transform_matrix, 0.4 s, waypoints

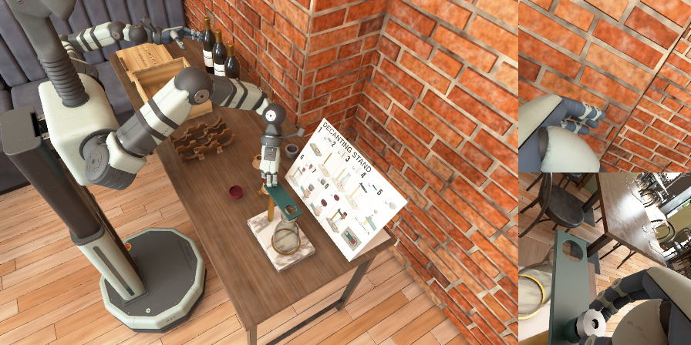R 484 -334 271, 2 -2 -100, -63 -78 0, 20, tips 9 21 104, 20 53 105, 6 53 105, -8 36 47. L 485 271 421, 44 -88 -18, -90 -44 -2, 81, tips 13 10 103, 18 -89 104, 3 -89 105, -11 -90 102. Base. Camera 127 -876 1112, 31 54 -78, 87 -48 1
right matrix: 0.780 -0.625 0.018 0.484 -0.625 -0.780 -0.017 -0.334 0.024 0.002 -1.000 0.271; gripper: 0.020; thumb: 0.009 0.021 0.104; index: 0.020 0.053 0.105; middle: 0.006 0.053 0.105; ring: -0.008 0.036 0.047
left matrix: 0.064 -0.896 0.440 0.485 -0.168 -0.444 -0.880 0.271 0.984 -0.017 -0.179 0.421; gripper: 0.081; thumb: 0.013 0.010 0.103; index: 0.018 -0.089 0.104; middle: 0.003 -0.089 0.105; ring: -0.011 -0.090 0.102
base: 0.000 0.000 0.000

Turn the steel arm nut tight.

right matrix: 0.775 -0.631 0.018 0.484 -0.631 -0.776 -0.016 -0.335 0.025 0.001 -1.000 0.270; gripper: 0.026; thumb: 0.010 0.017 0.104; index: 0.020 0.057 0.105; middle: 0.007 0.058 0.105
left matrix: 0.065 -0.896 0.440 0.485 -0.167 -0.444 -0.880 0.271 0.984 -0.016 -0.178 0.421
